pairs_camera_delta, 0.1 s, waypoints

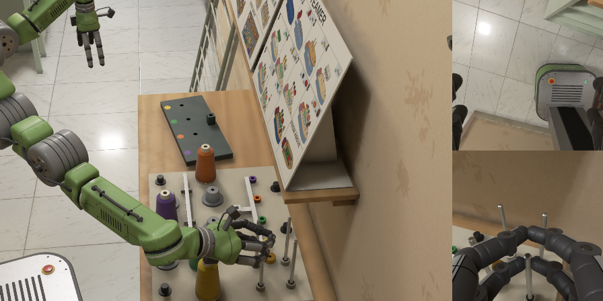R 83 195 1359, 81 8 58, 45 55 -70, 0, tips 18 -6 146, 18 7 146, -18 10 147, -18 -10 147. L -437 -319 2058, -2 79 61, 38 57 -73, 126, tips 18 74 147, 18 -74 147, -18 -74 147, -18 74 147. Base. Camera 1144, 1 -79 -61

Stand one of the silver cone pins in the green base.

R: position x=+1 y=-13 z=-10 rotation rx=+0.2 ry=-0.1 rz=-0.7 thumb thumb_x=+0 thumb_y=+2 thumb_z=-1 index index_x=+0 index_y=-3 index_z=-1 middle middle_x=+0 middle_y=-6 middle_z=-2 ring ring_x=+0 ring_y=+6 ring_z=-2 | L: position x=+0 y=+0 z=+0 rotation rx=+0.0 ry=+0.0 rz=-0.1 | base forward=+0 left=+0 turn_left=+0.0
